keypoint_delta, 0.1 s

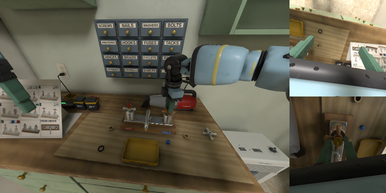R 120 303 373, 1 100 1, 19 0 -98, 28. L -315 130 173, 0 100 0, -99 0 12, 110. Base. Head 7 32. Camera 453, 0 54 84, 100 0 0

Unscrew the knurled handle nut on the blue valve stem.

R500500499501500501500500501 L500500500 B500500500
